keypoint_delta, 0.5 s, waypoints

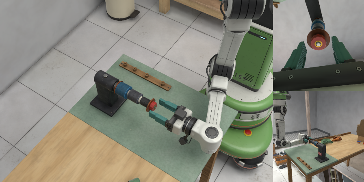R 34 1104 732, -82 1 57, -56 -9 -82, 60. Base. Camera 1256, -3 80 59, 100 4 0

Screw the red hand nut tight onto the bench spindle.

R541451508472552465495549452 B499501500
